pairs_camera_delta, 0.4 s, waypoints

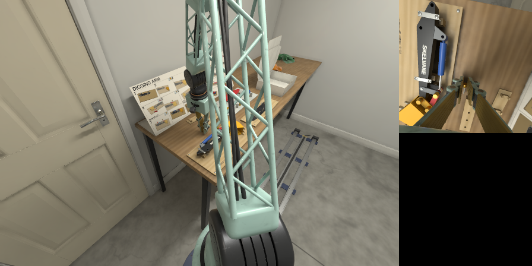R 26 -25 958, 12 67 74, -79 -39 48, 12. Base. Head -49 42. Camera 659, 0 -74 -67

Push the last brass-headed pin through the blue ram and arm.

position x=-10 y=+7 z=-47 rotation rx=-13.9 ry=-15.1 rz=-32.0 grip=-12 | base forward=+0 left=+0 turn_left=+0.0
